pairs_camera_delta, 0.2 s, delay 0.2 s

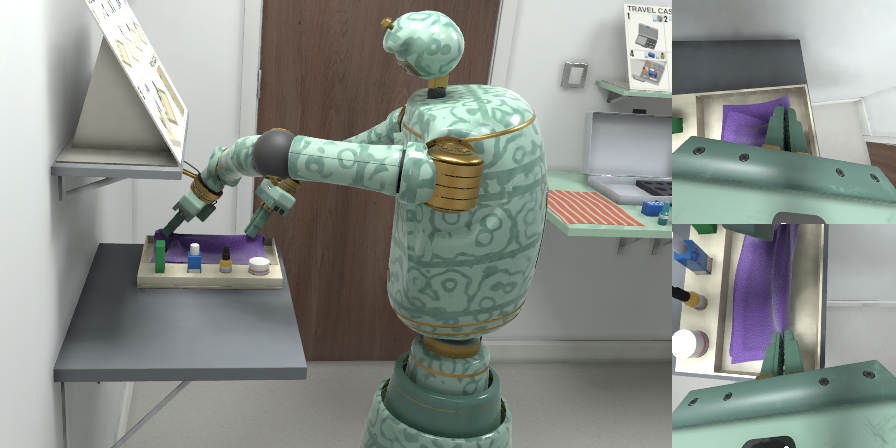R -194 16 1740, -57 82 8, -39 -35 85, 4. L -375 12 1707, -67 65 35, 17 -33 93, 4. Base. Camera 679, 8 -94 -34

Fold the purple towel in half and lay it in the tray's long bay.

R: position x=-4 y=+20 z=+23 rotation rx=-0.2 ry=+0.1 rz=-0.3 grip=+2 | L: position x=-5 y=+19 z=+22 rotation rx=+0.2 ry=+0.0 rz=+0.4 grip=-4 | base forward=+0 left=+0 turn_left=+0.0
